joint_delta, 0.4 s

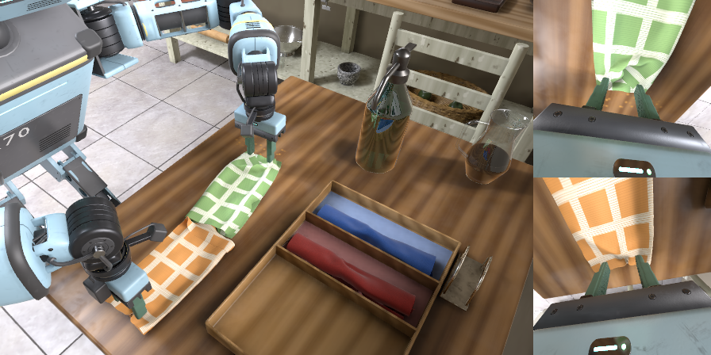R joints 124 27 -91 89 89 -89 -28, 562 -123 795, 0 -1 -100, 100 1 0, 46. L joints 134 60 -103 106 -87 84 142, 509 329 799, 0 0 -100, -99 -11 0, 46. Torso joints 283. Base. Camera 962 -244 1446, -43 56 -71, 80 60 0

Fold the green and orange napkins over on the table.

R497499483495497519496500 L483498495504485482507500
